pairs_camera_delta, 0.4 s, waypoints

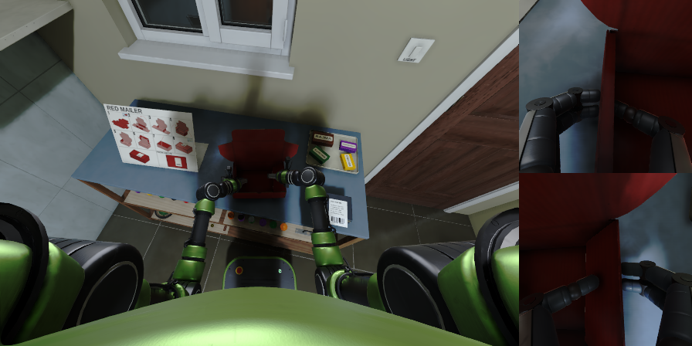R 100 10 900, -12 -4 99, 99 -1 12, 25, tips 0 -16 123, 12 25 129, -12 26 128. L -121 27 924, 2 -22 98, 100 -1 -2, 7, tips 0 11 128, 12 -13 131, -12 -13 131. Base. Camera 833, 0 -50 -86

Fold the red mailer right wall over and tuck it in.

R: position x=+4 y=+8 z=+16 rotation rx=+7.2 ry=+3.7 rz=+0.3 grip=-24 thumb thumb_x=+0 thumb_y=+5 thumb_z=-1 index index_x=+0 index_y=-12 index_z=-3 middle middle_x=+0 middle_y=-12 middle_z=-2 | L: position x=+1 y=+3 z=+6 rotation rx=+2.2 ry=+0.3 rz=+0.2 grip=-2 thumb thumb_x=+0 thumb_y=-1 thumb_z=+0 index index_x=+0 index_y=+2 index_z=-1 middle middle_x=+0 middle_y=+2 middle_z=-2 | base forward=+0 left=+0 turn_left=+0.0
